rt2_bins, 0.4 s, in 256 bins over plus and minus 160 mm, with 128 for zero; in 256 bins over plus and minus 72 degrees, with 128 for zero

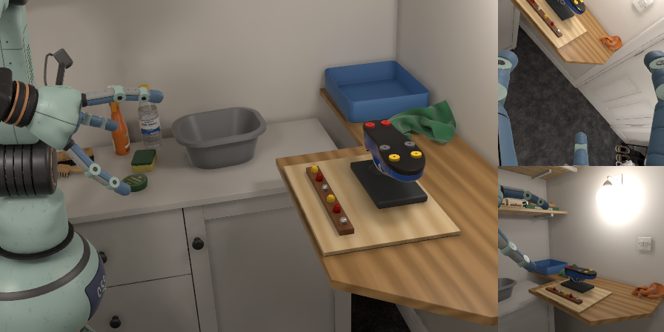R 246 -267 1302, 77 36 -53, 49 -87 11, 142, tips 0 -82 147, 71 41 147, -71 41 147. Base. Camera 424 -1139 1690, 0 89 -46, 100 -4 -7

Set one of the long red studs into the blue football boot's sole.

0 128 128 128 128 128 128 0 128 128 128 128 128 128 128 128 128 193 128 128
